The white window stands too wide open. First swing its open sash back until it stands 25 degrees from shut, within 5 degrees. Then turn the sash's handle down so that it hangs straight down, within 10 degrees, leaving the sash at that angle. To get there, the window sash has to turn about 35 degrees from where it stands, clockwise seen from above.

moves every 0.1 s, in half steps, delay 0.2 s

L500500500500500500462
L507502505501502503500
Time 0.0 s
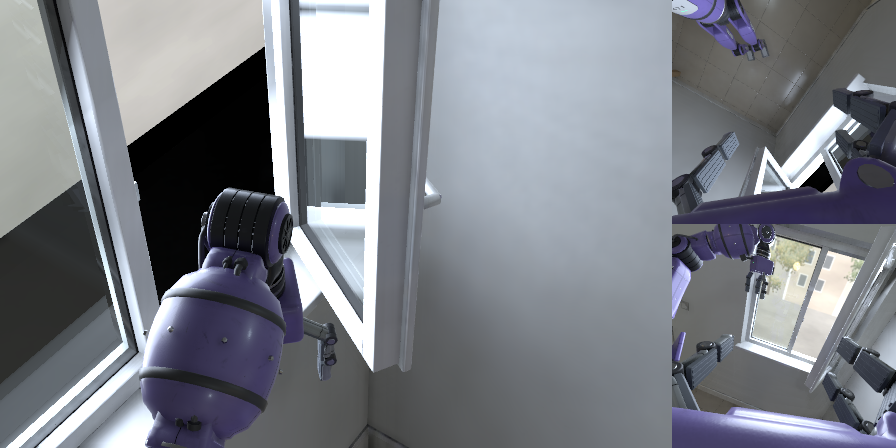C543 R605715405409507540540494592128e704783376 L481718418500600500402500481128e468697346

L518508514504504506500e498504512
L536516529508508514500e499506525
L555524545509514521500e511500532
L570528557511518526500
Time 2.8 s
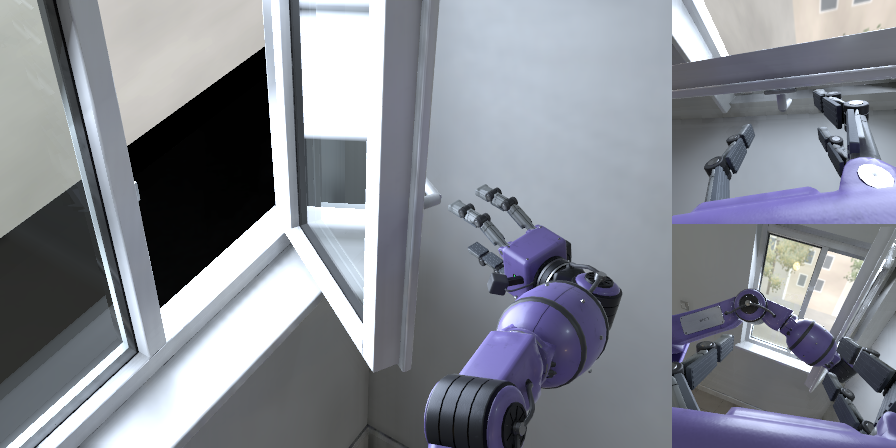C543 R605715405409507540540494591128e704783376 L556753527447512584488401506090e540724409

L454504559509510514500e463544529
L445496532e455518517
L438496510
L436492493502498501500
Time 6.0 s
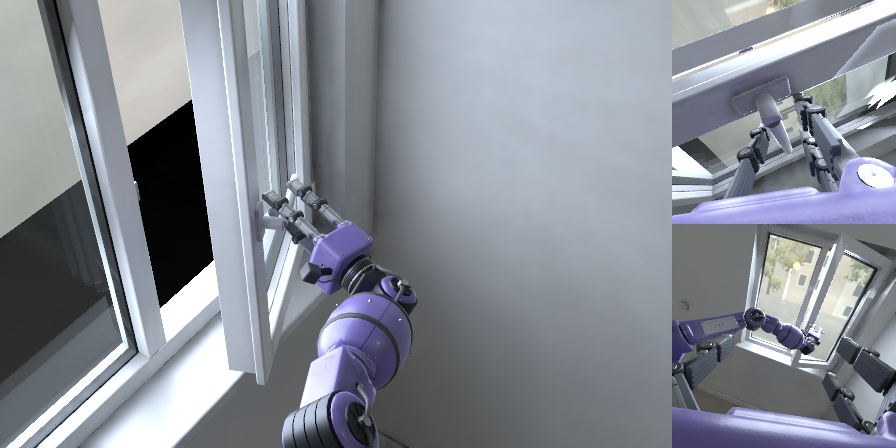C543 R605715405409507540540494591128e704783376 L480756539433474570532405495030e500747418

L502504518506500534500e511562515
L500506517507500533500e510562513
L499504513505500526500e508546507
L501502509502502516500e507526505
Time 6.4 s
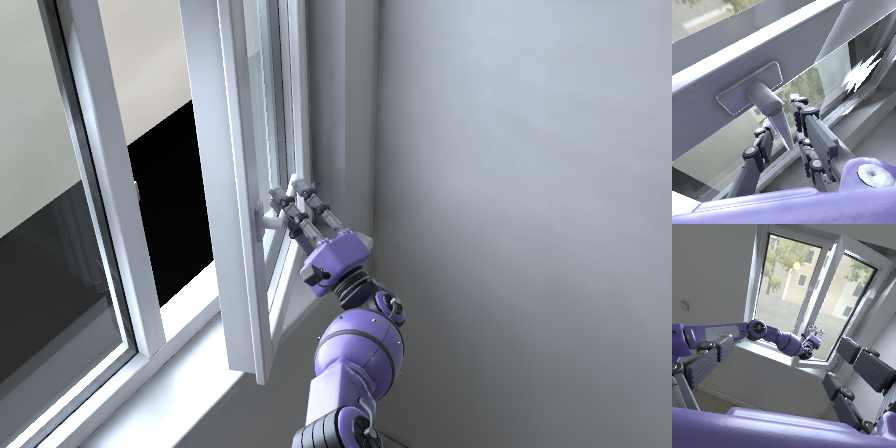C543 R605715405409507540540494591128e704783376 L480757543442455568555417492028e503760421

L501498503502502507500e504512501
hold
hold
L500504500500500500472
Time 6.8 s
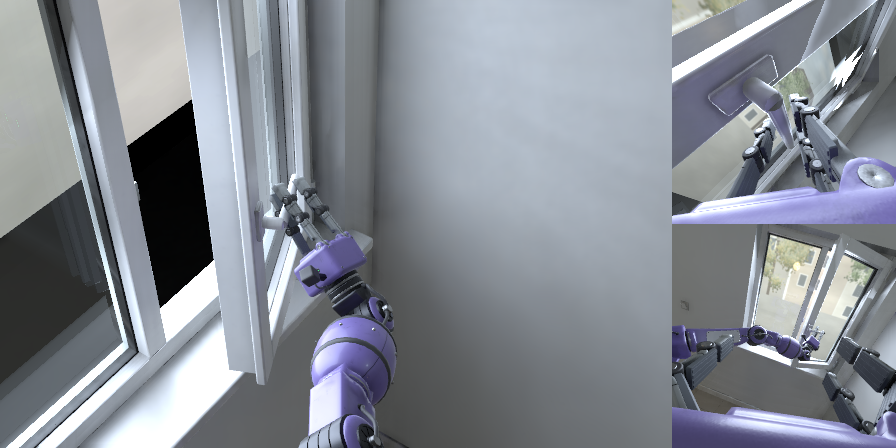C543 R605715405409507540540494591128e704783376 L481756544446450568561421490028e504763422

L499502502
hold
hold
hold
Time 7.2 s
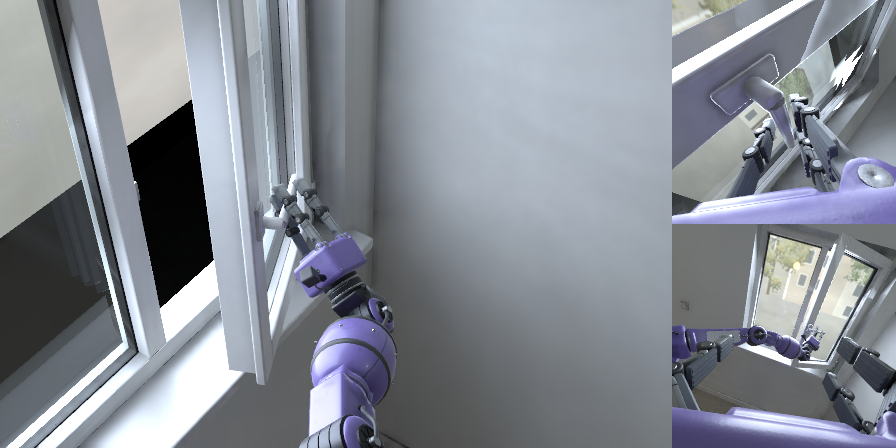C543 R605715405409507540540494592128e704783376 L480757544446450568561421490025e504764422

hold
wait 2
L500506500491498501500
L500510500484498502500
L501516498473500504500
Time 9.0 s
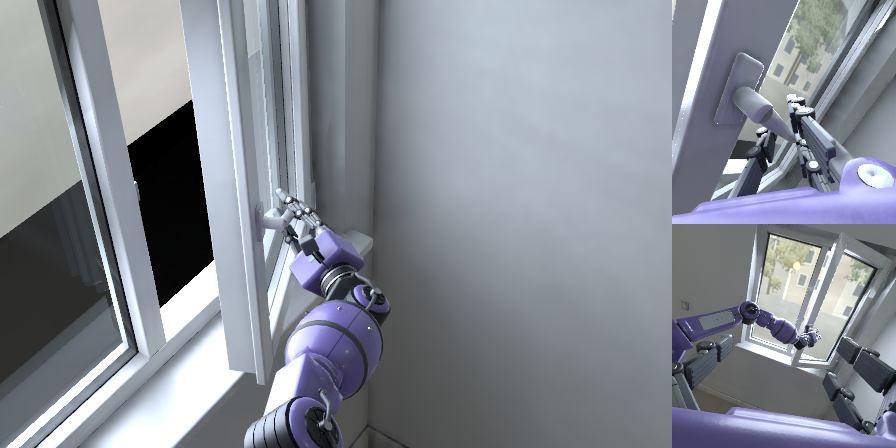C543 R605716406409507540540494592128e704784376 L481764542451500587569440539021e488737411

L491532469451494509500
L490530466451494509500e518470492
L490528466451494509500e519474495
L488524463453494510500e516482498
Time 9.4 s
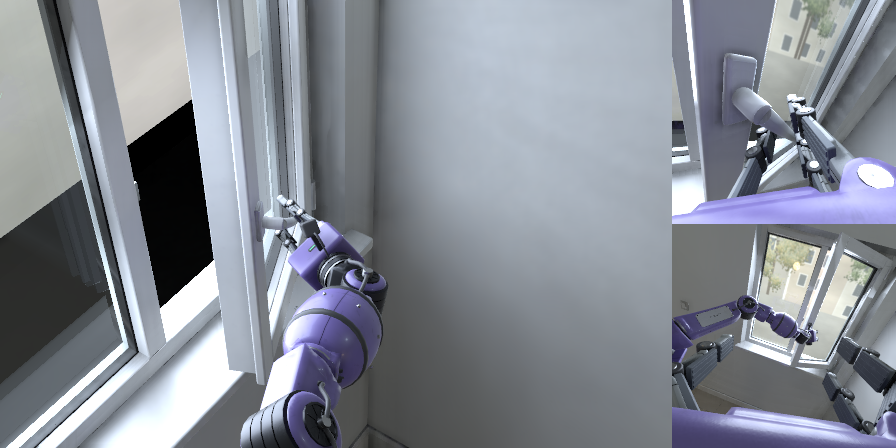C543 R605715406409507540540494592128e704783376 L480767540450522584572455554022e489731408

L489522461454496512500e516490502
L489518461454496512500
L488516459453494512500
L487514456453494512500
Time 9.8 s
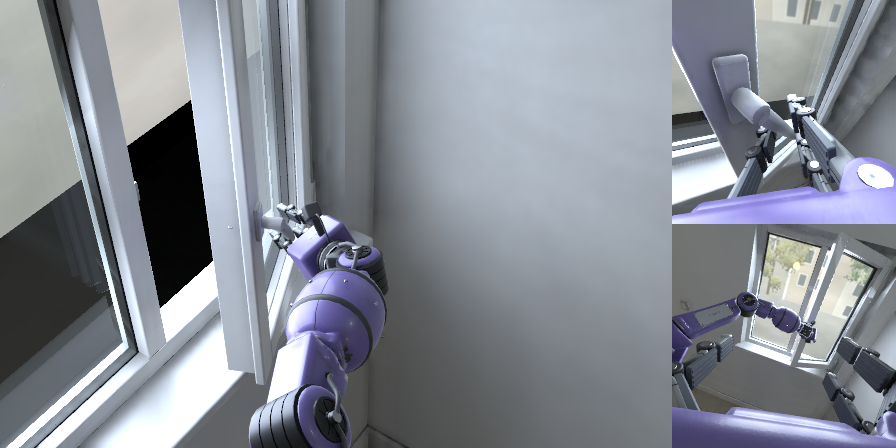C543 R605715406409507540540494592128e704783376 L480769537450541576574475563023e492729408

L488510459457496511500
L493504467465496508500
L495506464467496507500
L495508464475496503500
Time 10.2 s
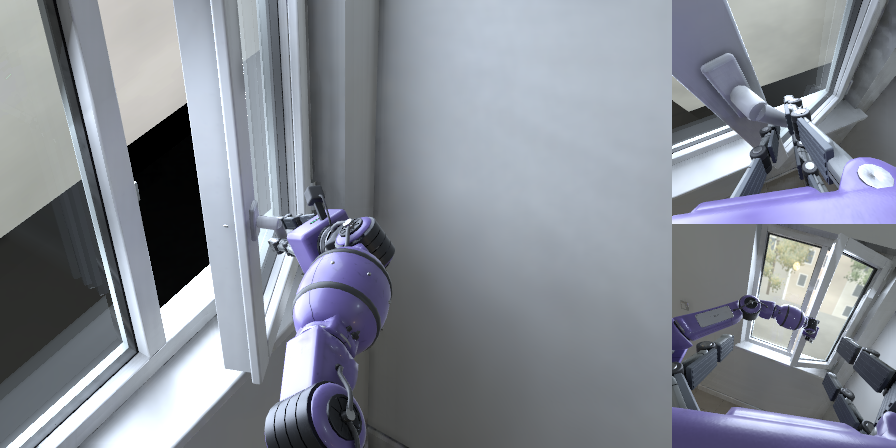C543 R605715407409507540540494591128e704783376 L479771533446559560574500567014e498733412

L493510463484496502500
L488510463489496502500
L488510463
hold
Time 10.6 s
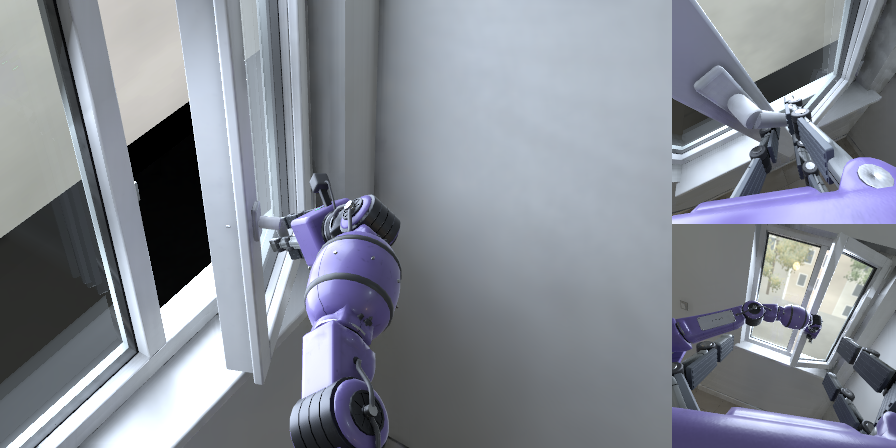C543 R605715407409507540540494592128e704783376 L480770532445564553575510566015e503735414

hold
L495506481496496499529
L498502495500500500535
L500500500
hold
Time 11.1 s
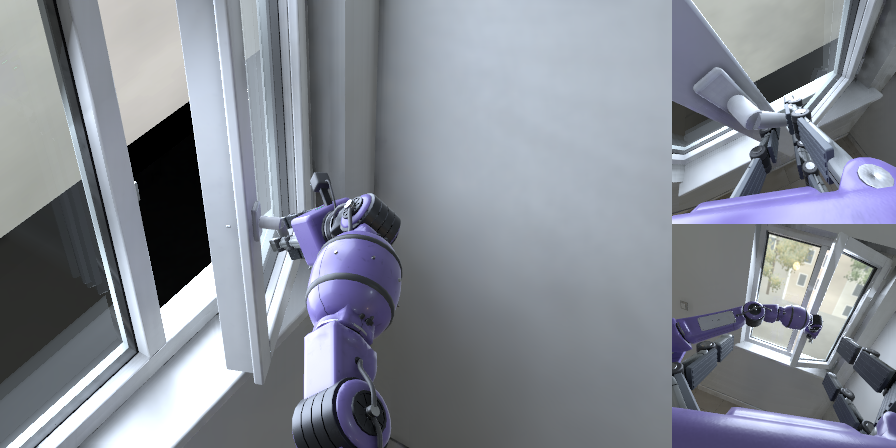C543 R605715406409507540540494592128e704783376 L480770532445564553575510566015e504738416

L500502500
hold
hold
hold
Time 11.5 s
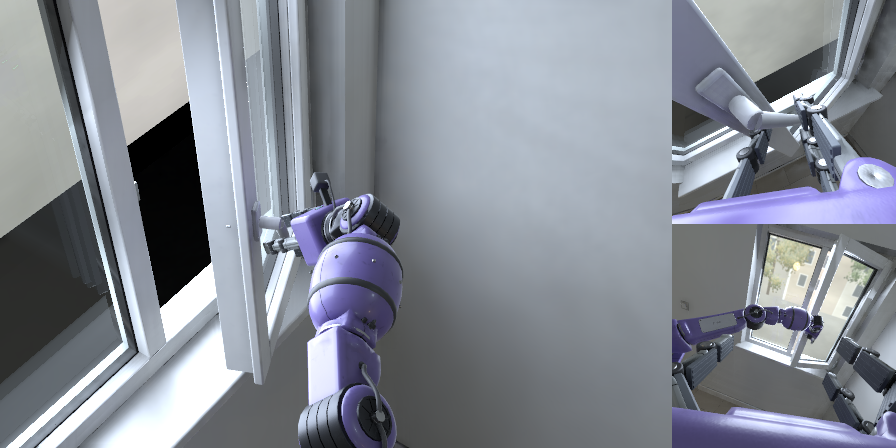C543 R605715405409507540540494591128e704783376 L480770532445564553575511565050e505738416

L502502501506498500500
L505504504515494501500
L504504506521490502500
L506504507527488502500e497480492
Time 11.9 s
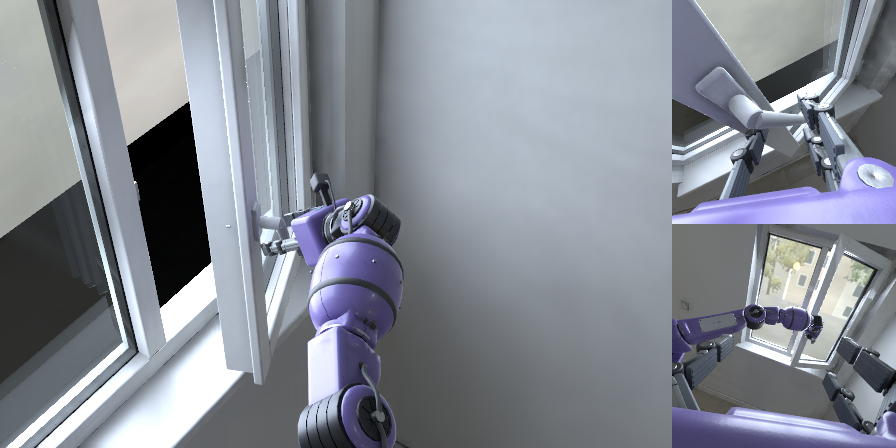C543 R605715405409507540540494591128e704783376 L480770532444562554574509567050e504737415

L503506508530488501500
L502508507529488503500
L499506508531488503500e496508505
L500506511532488501500
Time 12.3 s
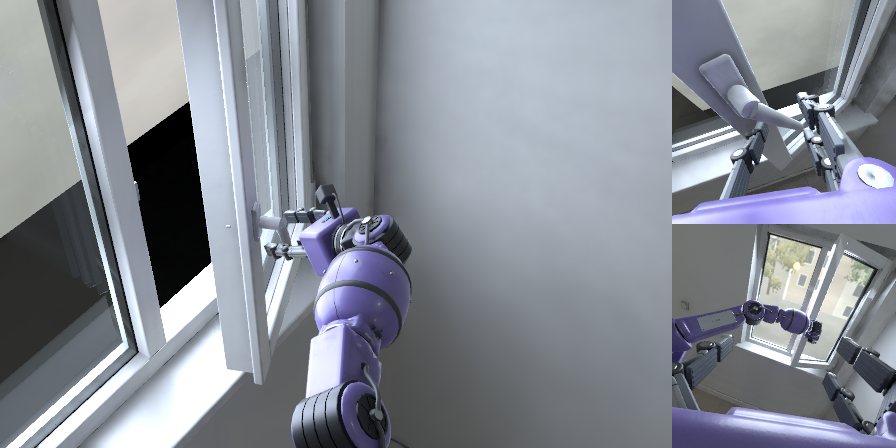C543 R605715405409507540540494592128e704783376 L481771534438550561568495574050e503734414

L496508511530486501500
L496506511529486503500e512528513
L491510512529486503500e507538516
L490512513531488503482e511542517
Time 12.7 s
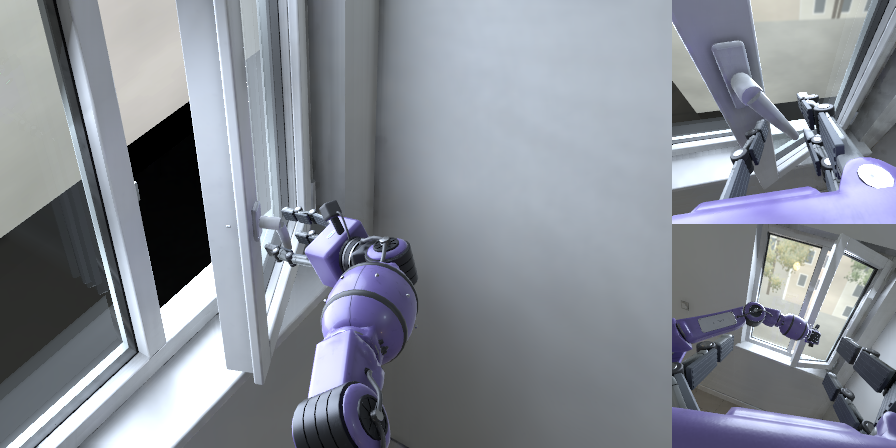C543 R605715405409507540540494591128e704783376 L480772536431534564560478577050e504738416

L489510513531488503500
L489506513527488502500
L490506509520492503500
L496504505514494503500
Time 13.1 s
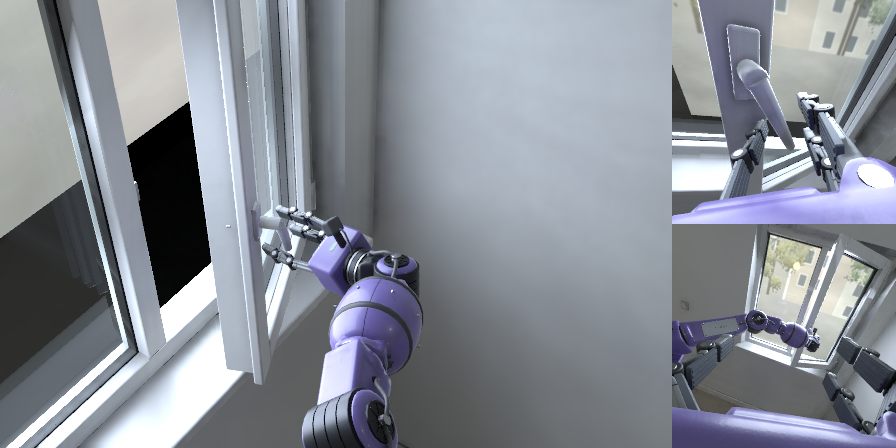C543 R605715405409507540540494591128e704783376 L478774539424518563553462575044e508748420

L497502501
hold
L498502499500500500500
L500502500500500500468
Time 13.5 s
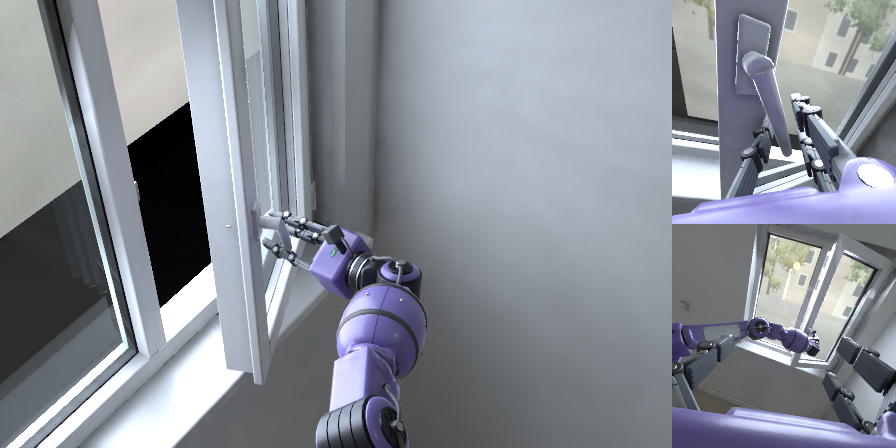C543 R605715405409507540540494591128e704783376 L477774540422512561551456574032e510751421

hold
hold
hold
hold
hold
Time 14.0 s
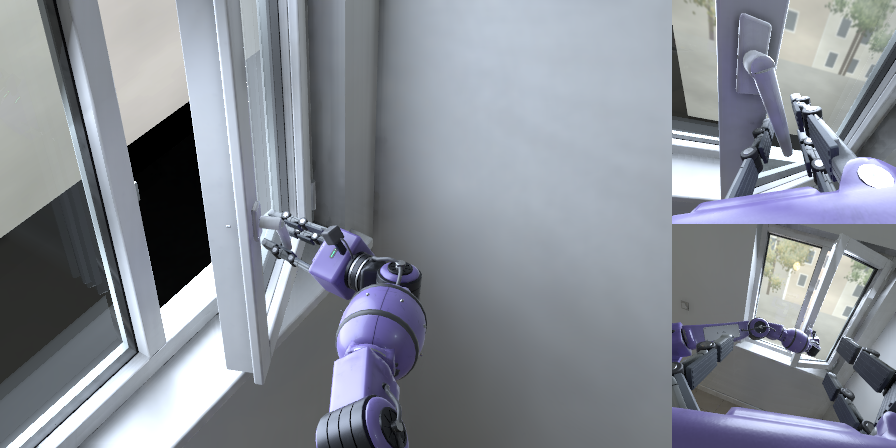C543 R605715405409507540540494592128e704783376 L477775540422512561551456574029e510751421

L501498503
hold
hold
hold
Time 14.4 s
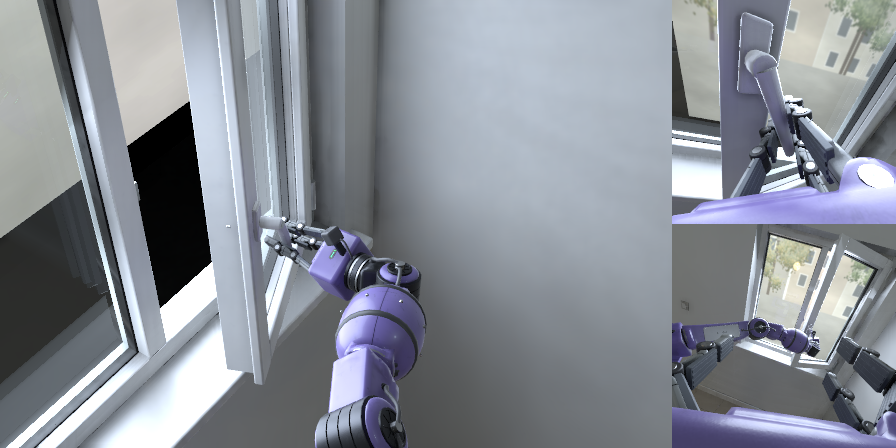C543 R605715405409507540540494591128e704783376 L477775540421512561551456574015e510751421

L500500500496500500500
L500502496487500501500
L497506486475502503500
L497510475465502508500
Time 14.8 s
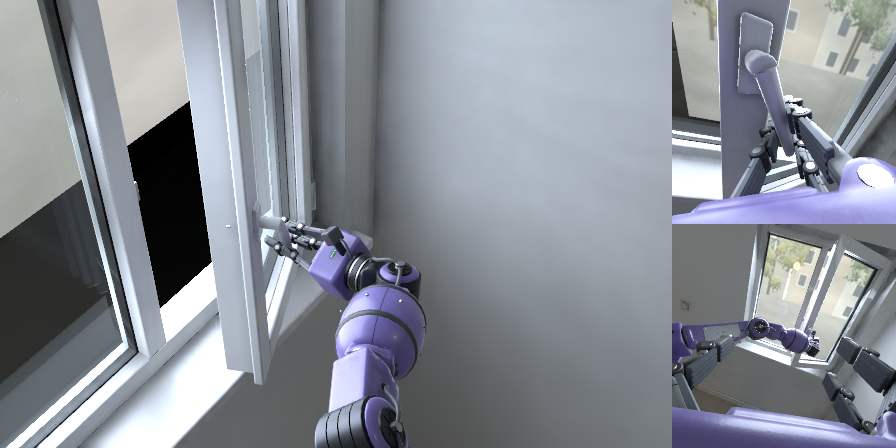C543 R605715405409507540540494591128e704783376 L477775540421513561551457575015e509751421

L494514466456500509500
L494514461454498508500
L494510461454500508500
L494508459454500508500
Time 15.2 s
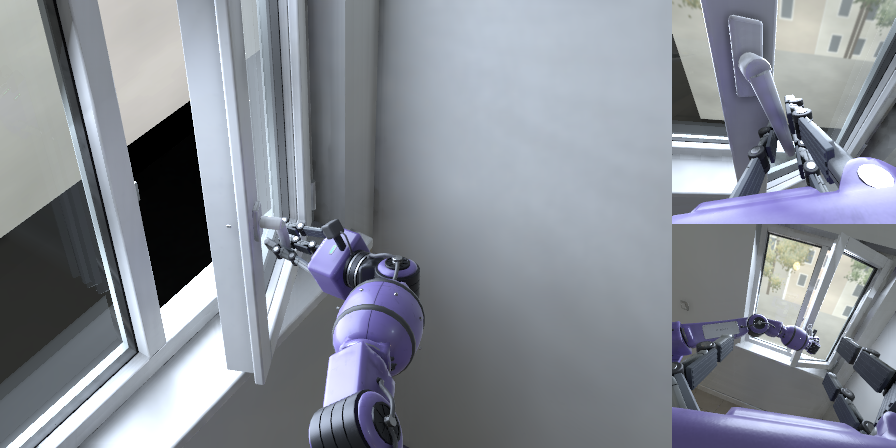C543 R605715406409507540540494592128e704784376 L476776537421522558553475581016e507747419

L494504461456500509500
L493502463460498508500
L495500468467498507500
L496498473476498506500
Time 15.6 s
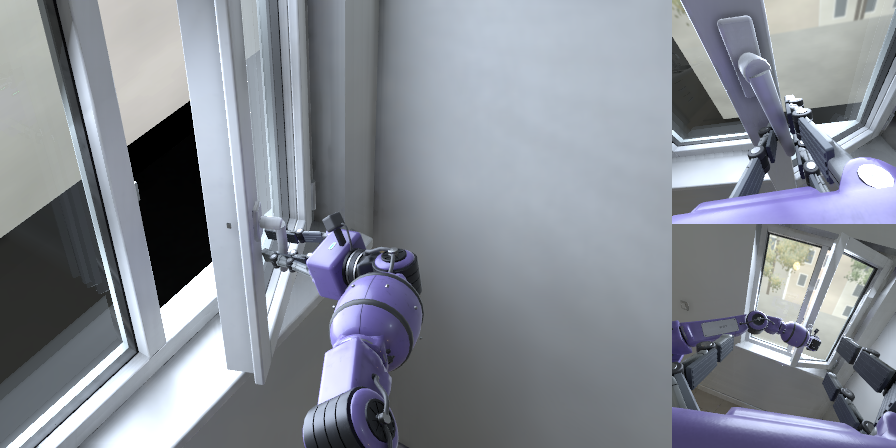C543 R605715406409507540540494592128e704783376 L476777532420532551554498584016e506744419

L496498477483500504500
hold
hold
L498498489500498500512
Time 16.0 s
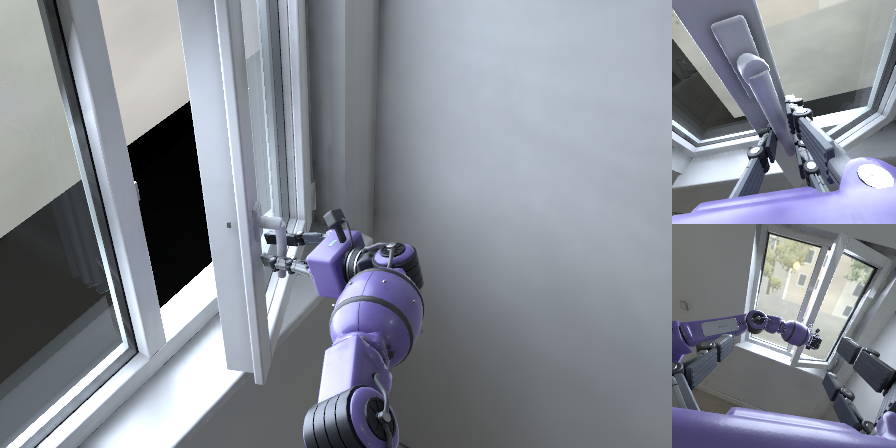C543 R605715406409507540540494592128e704783376 L475778531420535549553506584017e506744418

L500498496511498498516
L501498498509500499500
hold
hold
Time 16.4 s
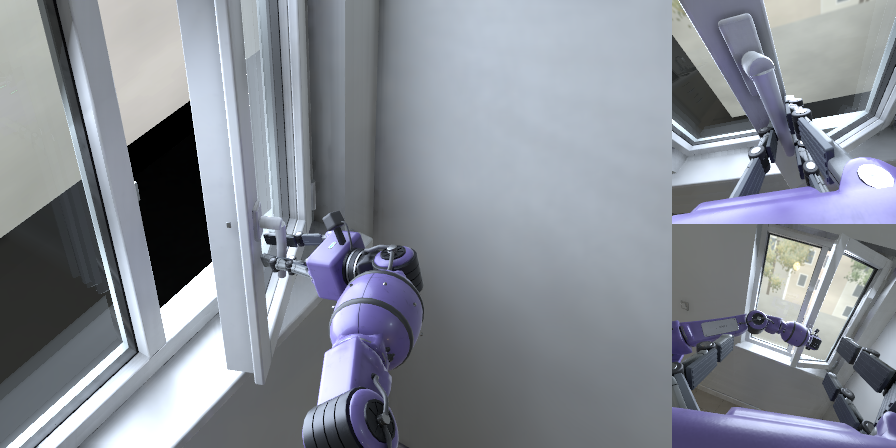C543 R605715405409507540540494592128e704783376 L475778531420532550553499585015e506744418

hold
hold
L500500500
L508496495
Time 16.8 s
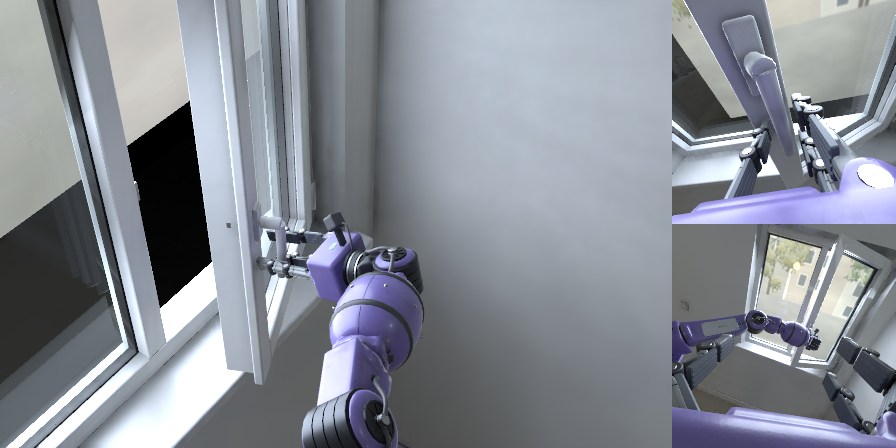C543 R605715405409507540540494592128e704783376 L476777530420533550553500585034e506744418

L524492488500500500540
L550486481500500500540
L573484479500500500540
L586484482500500500540e541478499
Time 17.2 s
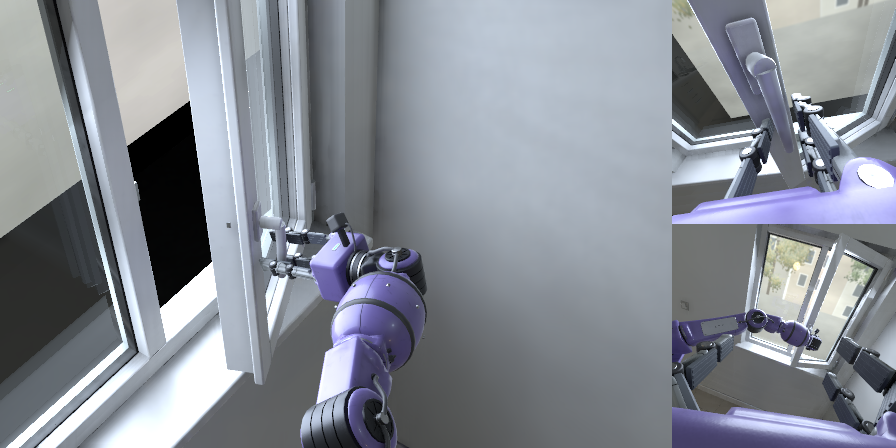C543 R605715405409507540540494592128e704783376 L479776529420532550553500585034e506741417

L589488487498500499540e553488501
L582490493498500499540e554500506
L570492497500498500540e549506506
L548502499500498500540
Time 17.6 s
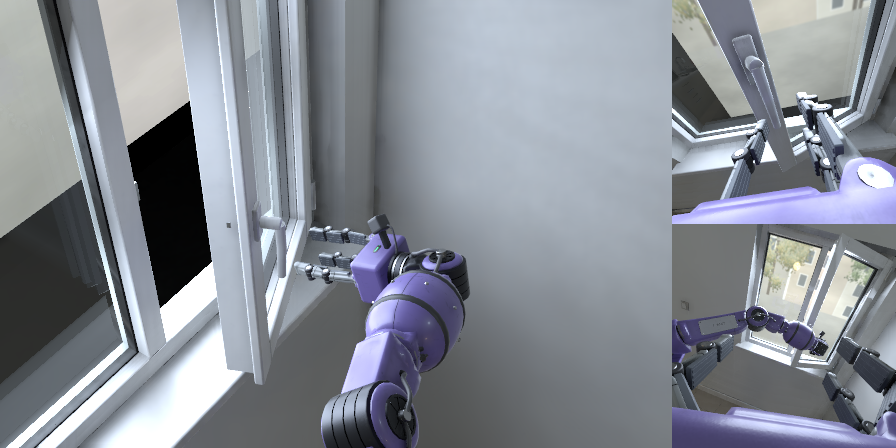C543 R605715405409507540540494592128e704783376 L498773525420533550553500585066e516738417

L530500501500500500540
L513494501500500500540
hold
hold
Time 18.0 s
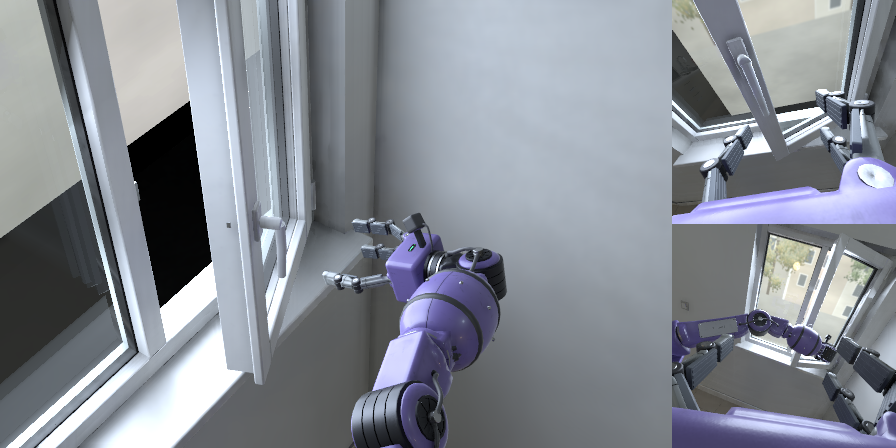C543 R605715405409507540540494591128e704783376 L507772525420533550553500585114e522739418

hold
hold
hold
hold
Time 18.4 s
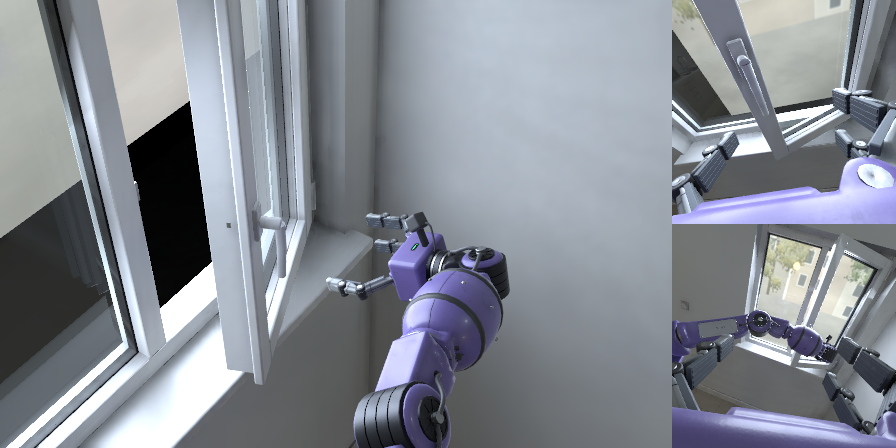C543 R605715405409507540540494591128e704783376 L507773525420533550553500585127e522739418

hold
L500500500
hold
hold
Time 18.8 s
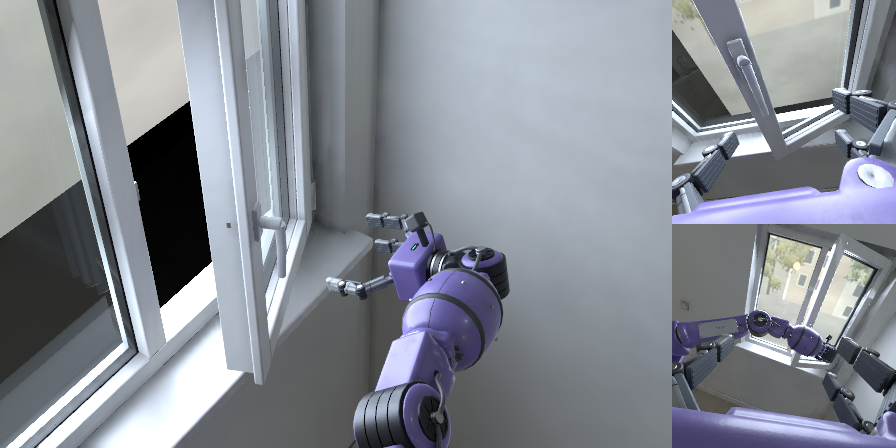C543 R605715405409507540540494591128e704783376 L507772525420533550553500585127e522739418

hold
hold
hold
hold
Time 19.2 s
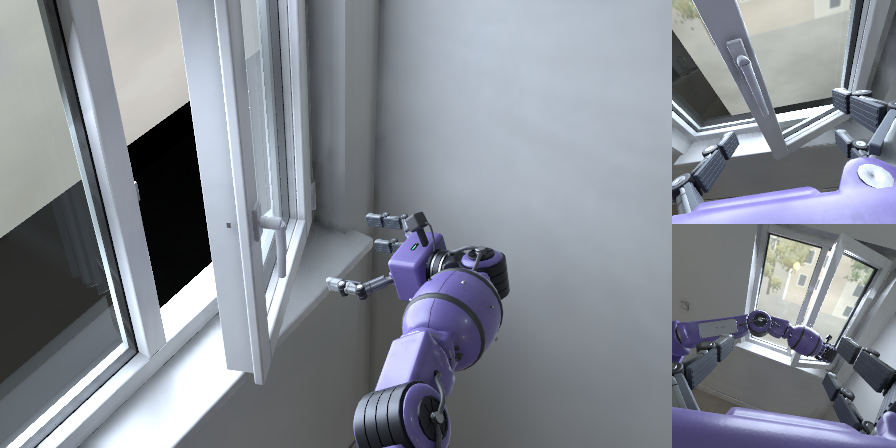C543 R605715405409507540540494592128e704783376 L507773525420533550553500585127e522739418

done
